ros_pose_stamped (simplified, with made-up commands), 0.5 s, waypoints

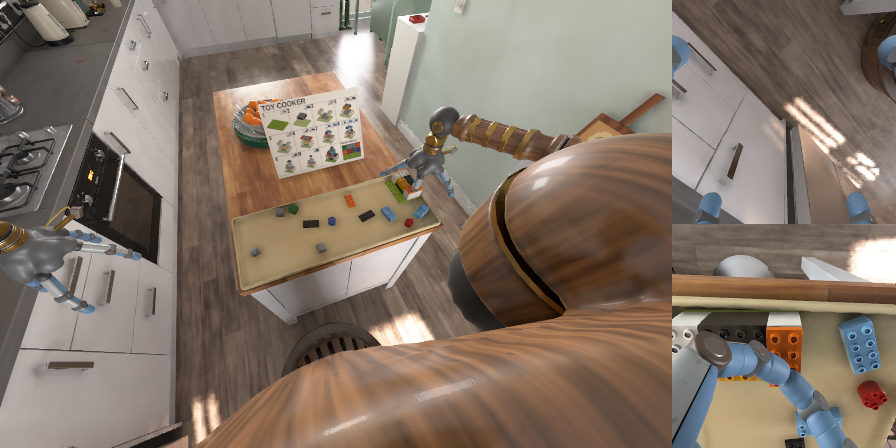R 518 -575 76, 0 0 -100, -68 74 0, 0, tips 0 -7 163, 138 0 164, 0 8 163, -139 0 164. L 579 503 163, 0 0 -100, 0 -100 0, 195, tips 0 110 179, 110 0 179, 0 -110 179, -110 0 179. Camera 98 -29 766, 48 -22 -85, -42 -91 0
right_pose: {position: {x: 0.5176, y: -0.5747, z: 0.0765}, orientation: {x: -0.363, y: 0.932, z: 0.001, w: 0.001}}
right_gripper: {position: 0.0000}
right_thumb: {thumb_x: 0.0000, thumb_y: -0.0074, thumb_z: 0.1631}
right_index: {index_x: 0.1381, index_y: 0.0000, index_z: 0.1637}
right_middle: {middle_x: -0.0002, middle_y: 0.0085, middle_z: 0.1633}
right_ring: {ring_x: -0.1386, ring_y: -0.0002, ring_z: 0.1641}
left_pose: {position: {x: 0.5790, y: 0.5025, z: 0.1629}, orientation: {x: -1.000, y: 0.000, z: 0.001, w: 0.000}}
left_gripper: {position: 0.1954}
left_thumb: {thumb_x: 0.0000, thumb_y: 0.1097, thumb_z: 0.1788}
left_index: {index_x: 0.1097, index_y: 0.0000, index_z: 0.1788}
left_middle: {middle_x: 0.0000, middle_y: -0.1097, middle_z: 0.1789}
left_ring: {ring_x: -0.1098, ring_y: 0.0000, ring_z: 0.1788}

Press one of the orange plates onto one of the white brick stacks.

right_pose: {position: {x: 0.5177, y: -0.5746, z: 0.0636}, orientation: {x: -0.366, y: 0.931, z: 0.000, w: 0.001}}
right_gripper: {position: 0.0002}
right_thumb: {thumb_x: 0.0000, thumb_y: -0.0056, thumb_z: 0.1613}
right_index: {index_x: 0.1315, index_y: 0.0000, index_z: 0.1680}
right_middle: {middle_x: -0.0002, middle_y: 0.0047, middle_z: 0.1609}
right_ring: {ring_x: -0.1339, ring_y: -0.0002, ring_z: 0.1673}
left_pose: {position: {x: 0.5788, y: 0.5027, z: 0.1629}, orientation: {x: -1.000, y: 0.000, z: 0.001, w: 0.000}}
